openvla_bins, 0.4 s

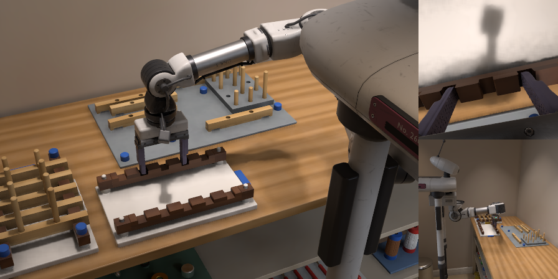R -107 54 1335, -1 81 58, -93 21 -31, 88. Base. Camera 855, 0 -82 -57

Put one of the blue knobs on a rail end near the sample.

127 121 123 128 128 128 205 128 128 128
